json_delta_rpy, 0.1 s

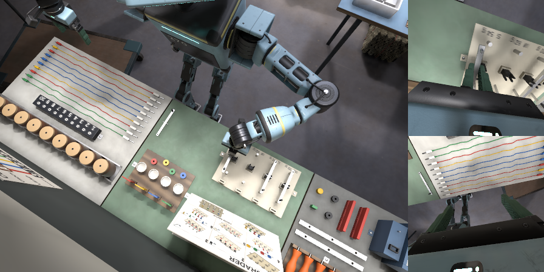R 362 -338 381, 0 0 -100, 0 -100 0, 110. L 392 385 95, 0 -1 -100, -4 100 -1, 11. Base. Camera 682 399 1107, -27 -15 -95, -48 88 0

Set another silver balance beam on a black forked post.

{"left": {"position": {"x": -1.5, "y": 4.6, "z": -5.1}, "grip": 0.00}}
